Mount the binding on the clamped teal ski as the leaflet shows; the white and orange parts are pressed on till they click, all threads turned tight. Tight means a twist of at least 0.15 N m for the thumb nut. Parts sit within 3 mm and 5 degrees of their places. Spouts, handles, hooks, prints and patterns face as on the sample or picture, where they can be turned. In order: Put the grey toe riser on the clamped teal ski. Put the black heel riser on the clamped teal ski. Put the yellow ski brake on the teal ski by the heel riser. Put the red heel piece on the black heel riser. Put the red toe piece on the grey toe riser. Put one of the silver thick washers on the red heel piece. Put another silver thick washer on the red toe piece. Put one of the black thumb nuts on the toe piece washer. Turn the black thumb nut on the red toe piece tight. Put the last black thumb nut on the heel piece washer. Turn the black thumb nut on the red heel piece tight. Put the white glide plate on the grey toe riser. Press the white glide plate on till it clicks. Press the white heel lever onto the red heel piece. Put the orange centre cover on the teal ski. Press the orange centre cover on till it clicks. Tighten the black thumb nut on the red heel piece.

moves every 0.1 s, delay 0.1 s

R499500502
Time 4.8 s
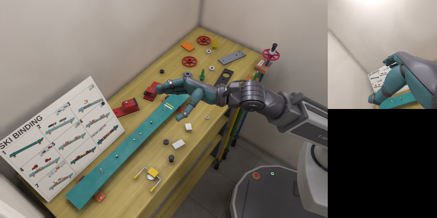C552 R503643366415524452449488585093t515490622i521603619m504605623r487605619l472601598e582651368

R499500503
R498502509501501499500
R495506520503503497500
R492511533506504495500
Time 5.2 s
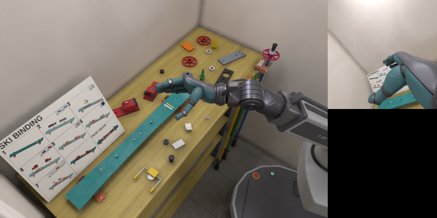C552 R502644370415526454450488586093t515490622i521603619m504605623r487605619l472601598e581651370

R491515545508506493500
R491519558510507491500
R493523570512508489500
R497527581513509487500
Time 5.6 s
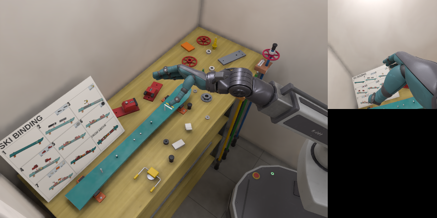C552 R499653394416543467456481588093t515490622i521603619m504605623r487605619l472602598e576652384

R502530591513509484500
R509533599513509482500
R519535606513509480500
R529537610512508479500
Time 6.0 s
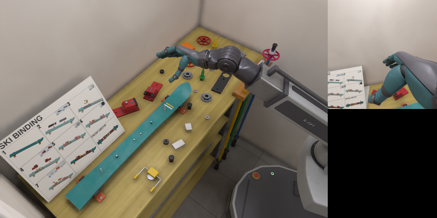C552 R502666430425564485461475588093t515490622i521603619m504605623r487605619l472602598e574653403

R539537611511507478500
R549538610509506477500
R559538606507505477500
R567537600505503478500
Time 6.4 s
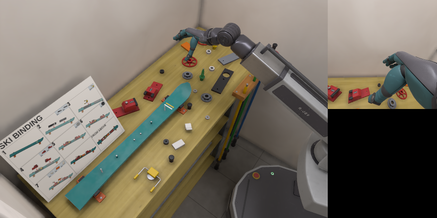C552 R522683478449586501460475588093t515490622i521603619m504605623r487605619l472602598e579657436

R573535592504502479500
R577533583502501481500
R579531573501500483500
R577528563500499484500
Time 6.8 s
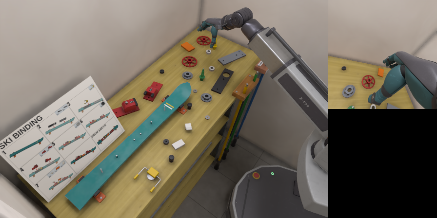C552 R560700520478597504454486588093t515490622i521603619m504605623r487605619l472602598e600663475

R573524552499499486500
R566521543498499488500
R558518533499498491500
R547514525499498493500
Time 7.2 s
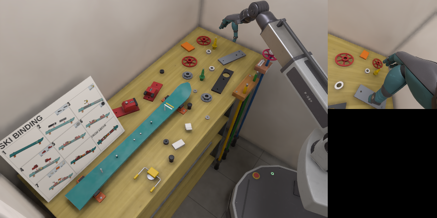C552 R587708537493600501451495587093t515490622i521603619m504605623r487605619l472602598e615666490

R535510517499499494500
R522506511499500496500
R510503505
R502501501500500499500
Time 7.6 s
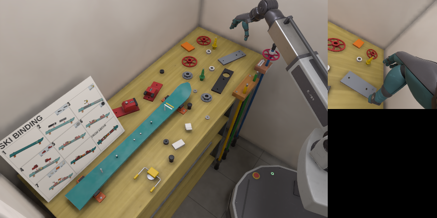C552 R601713544499600500449500586093t515490622i521603619m504605623r487605619l472602598e626668498

hold
hold
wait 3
R498499500
hold
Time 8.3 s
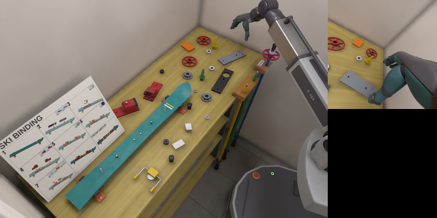C552 R601713544500600500449500586093t515490622i521603619m504605623r487605619l472602598e626668499

R498500500
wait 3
Rr500499500
Ri501500500m501500500r500482503l500494503
Ri502500500m502500500r501452496l501474507
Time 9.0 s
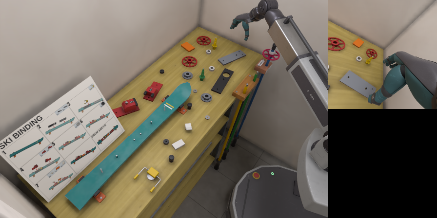C552 R601713544500600500449500586093t515490622i521603619m504605623r487605619l472602598e626668499

Ri502500500r502438475l507445495
Rr503449462l509441475
Rr503473464l508460467
Rr501491483l503485477
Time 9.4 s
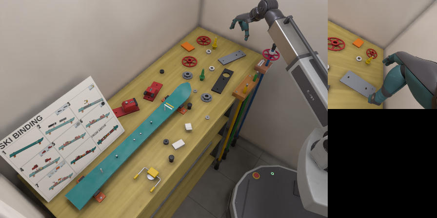C552 R601713544500600500449500586093t515490622i523603619m506605623r490537593l479541589e626668499

Rr501498496l502496490
R499501500t500502500i500499501m500498500r500499495l502499496
R499505499t500505500i500496501m500495500
R498512499t500505500r500499496l501500498
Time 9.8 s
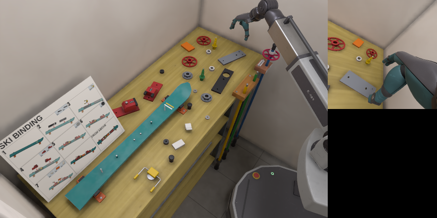C552 R601713544500600500449500586093t515491622i523603619m506604623r491532581l482533572e626669499

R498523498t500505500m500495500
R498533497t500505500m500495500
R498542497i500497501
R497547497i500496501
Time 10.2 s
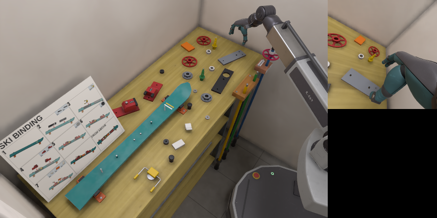C552 R601722543500600500449500586087t515497622i523599620m506598623r491532579l482532570e626676498

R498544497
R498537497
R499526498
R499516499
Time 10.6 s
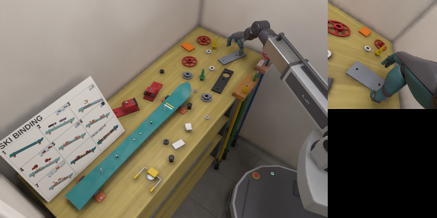C552 R600742542500600500449500586082t515499622i523595621m506596623r491532579l482532570e625694496

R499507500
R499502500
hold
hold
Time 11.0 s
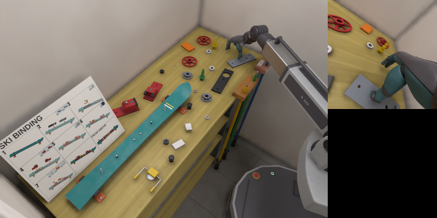C552 R600745542500600500449500586082t515499622i523595621m506596623r491532579l482532570e625696496

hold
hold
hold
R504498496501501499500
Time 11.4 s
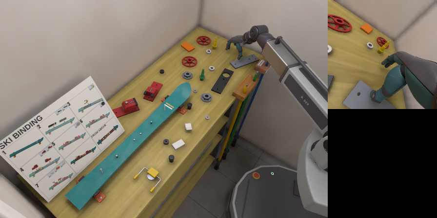C552 R600745542500600500449500586082t515499622i523595621m506596623r491532579l482532570e625696496

R510497492502503497500
R517497486503504495500
R522498483503504494500
R519500485502503495500
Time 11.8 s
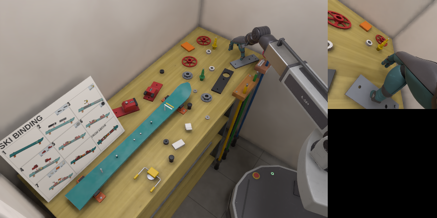C552 R606744537505600503453500588082t515499622i523595621m506596623r491532579l482532570e629695488

R512503490501502496500
R505503496
R500501499500501499500
hold
